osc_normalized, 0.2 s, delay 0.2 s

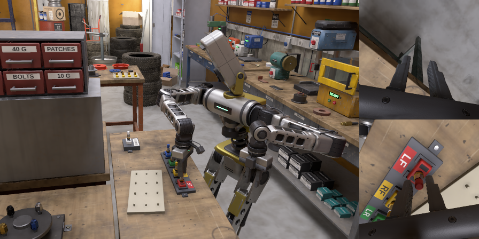R 442 114 80, 0 0 -100, 90 45 0, 23. L 310 371 122, 0 0 -100, -15 99 0, 29. Base. Camera 1166 985 757, -58 -73 -36, -79 61 4

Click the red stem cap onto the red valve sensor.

[-0.001, 0.000, 0.048, 0.000, 0.000, 0.000, 0.59, 0.000, 0.000, 0.000, 0.000, 0.000, 0.000, 0.47, 0.000, 0.000, 0.000]
